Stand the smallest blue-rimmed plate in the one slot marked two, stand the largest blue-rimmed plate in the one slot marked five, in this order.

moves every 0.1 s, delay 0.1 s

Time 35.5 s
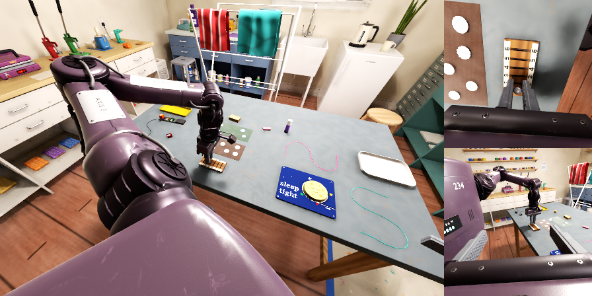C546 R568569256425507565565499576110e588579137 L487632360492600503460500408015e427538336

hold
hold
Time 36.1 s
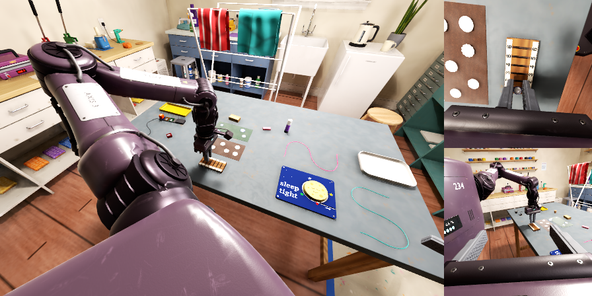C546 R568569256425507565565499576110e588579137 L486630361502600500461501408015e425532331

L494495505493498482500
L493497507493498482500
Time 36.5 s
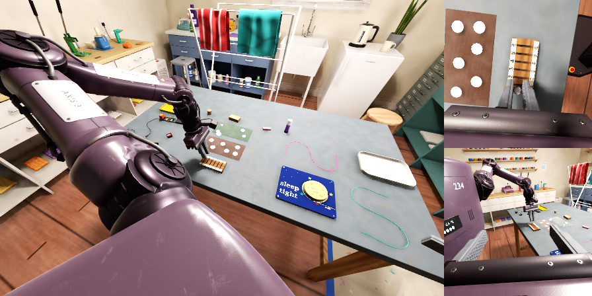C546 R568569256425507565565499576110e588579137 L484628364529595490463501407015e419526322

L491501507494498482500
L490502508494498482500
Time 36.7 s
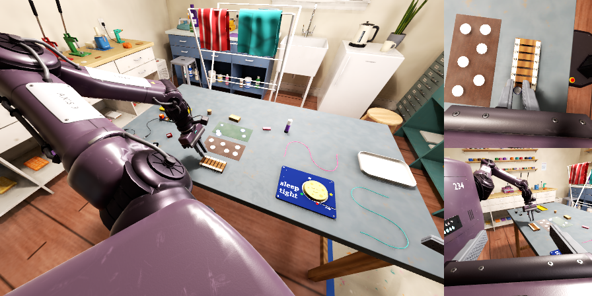C546 R568569256425507565565499576110e588579137 L482629366546588485465502406015e416527318

L491503508493498482500
L492504507493499482500
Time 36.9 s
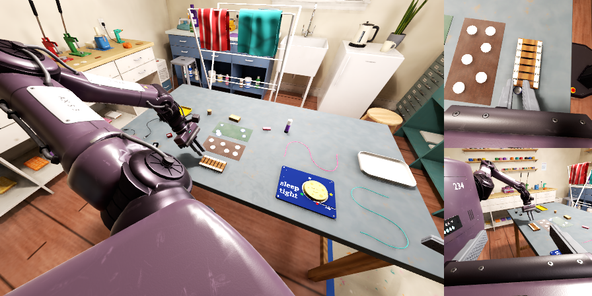C546 R568568256425507565565499576110e588579137 L480629368555582482466502406015e415528318

L492505507494499483500
L492506506494498483500
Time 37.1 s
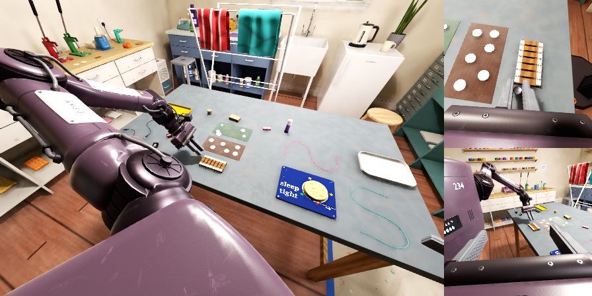C546 R569569256425507565565499576110e588579137 L478631370567570478467502405015e414534320

L493506505494498482500
L495506504494498483500
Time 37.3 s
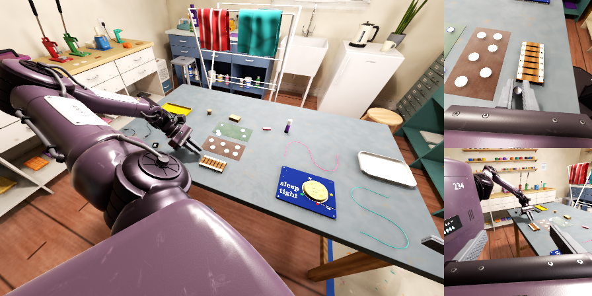C546 R569569256425507565565499576110e588579137 L477632371574562476469501405015e414536321

L496507502495498486500
L498507501497499490500
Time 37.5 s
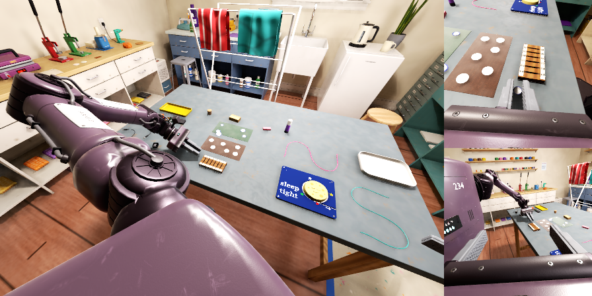C546 R569568256425507565565499576110e588579137 L476634372583549474470500405015e413545322

L499505500499500495500
L500504499
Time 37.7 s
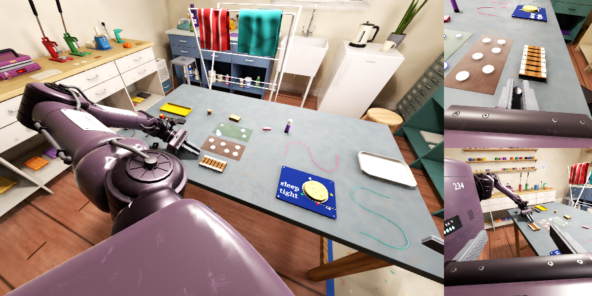C546 R569568256425507565565499576110e588579137 L476635372585545474470501405015e414548323

hold
hold
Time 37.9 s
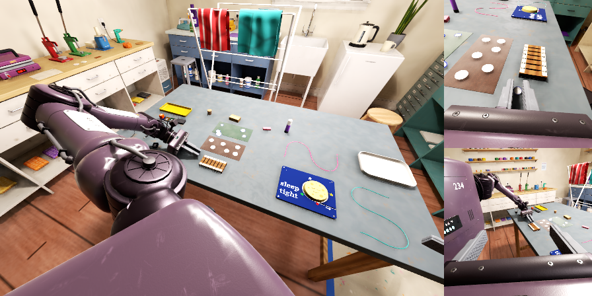C546 R569569256425507565565499576110e588579137 L475636372585545474470501405015e414548323

hold
L499499499500500500510
hold
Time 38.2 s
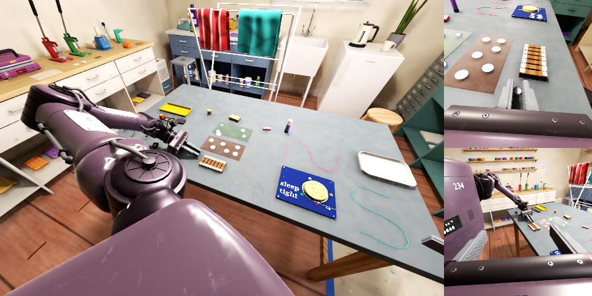C546 R569569256425507565565499576110e588579137 L475636372585545474470501405015e414548323

hold
hold
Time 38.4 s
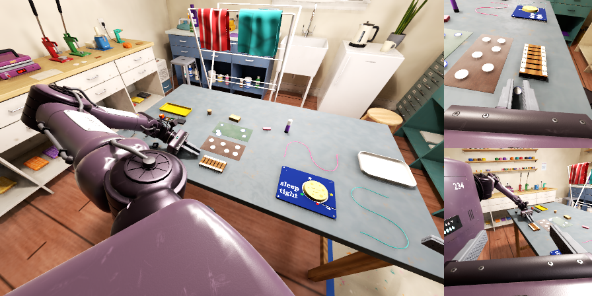C546 R569569256425507565565499576110e588579137 L475636372585545474470501405015e414548323

hold
hold
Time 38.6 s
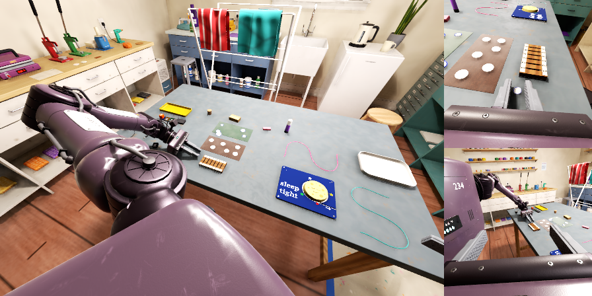C546 R569569256425507565565499576110e588579137 L475636372585545474470501405025e414548323

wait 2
L500500499
L499501499
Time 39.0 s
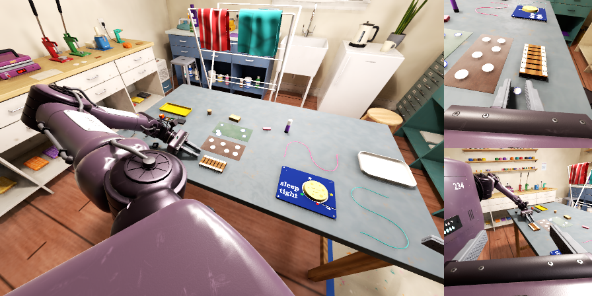C546 R569569256425507565565499576110e588579137 L475636372585545474470501405025e414548323

L498501499
L500501499
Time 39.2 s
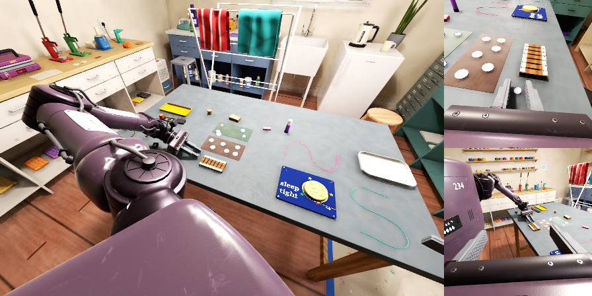C546 R569568256425507565565499576110e588579137 L475636372585545474470501405025e414549324

L501502499
L500499499
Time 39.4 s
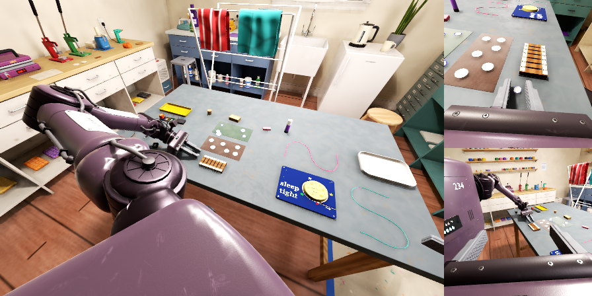C546 R569569256425507565565499576110e588579137 L475637373585545474470501405025e414549324

hold
hold
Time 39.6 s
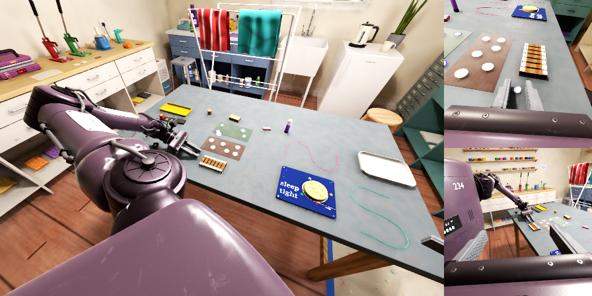C546 R569569256425507565565499576110e588579137 L475636373585545474470500405025e414549324

hold
hold
hold
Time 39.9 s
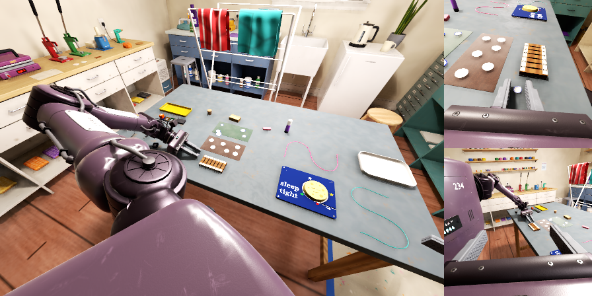C546 R569568256425507565565499576110e588579137 L475636372585545474470501405025e414549324

L499499499500500500497
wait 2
L500500499500500500496
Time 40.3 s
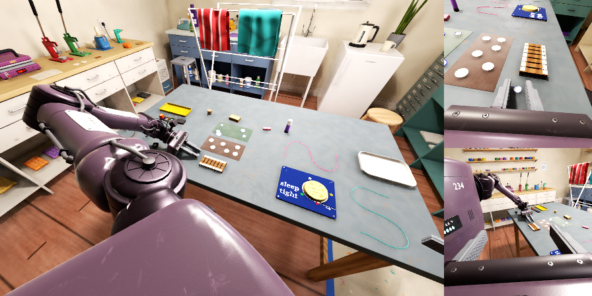C546 R569568256425507565565499576110e588579137 L475636372585545474470500405022e414549324

hold
L500499499500499500497
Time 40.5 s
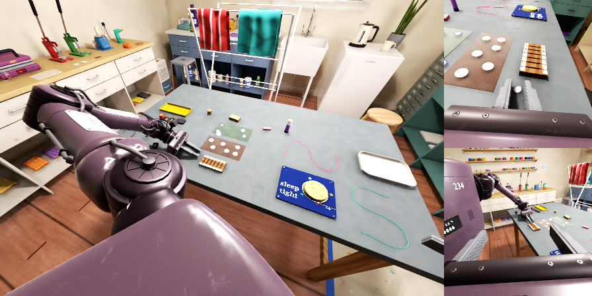C546 R569568256425507565565499576110e588579137 L475637373585545474470500405021e414549324

hold
L500500499501500500497
